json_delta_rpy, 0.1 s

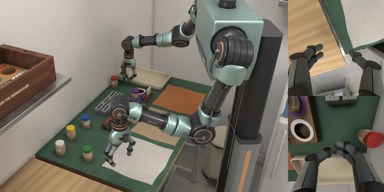R 417 -582 70, 0 0 -100, 89 -45 0, 0, tips 0 -8 144, 12 8 146, -12 7 146. L 449 224 179, 0 0 -100, -80 -61 0, 66, tips 0 42 146, 12 -41 146, -12 -41 146. Base. Camera 410 1232 1106, -4 -84 -54, -100 4 2

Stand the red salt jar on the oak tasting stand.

{"right": {"position": {"x": 0.8, "y": 0.1, "z": 3.8}, "rotation": {"roll": -0.7, "pitch": -0.2, "yaw": 2.9}, "grip": 0.40, "thumb": {"thumb_x": 0.0, "thumb_y": -6.0, "thumb_z": 0.0}, "index": {"index_x": 0.0, "index_y": 3.4, "index_z": -0.1}, "middle": {"middle_x": 0.0, "middle_y": 4.6, "middle_z": 0.3}}, "left": {"grip": 0.53}}
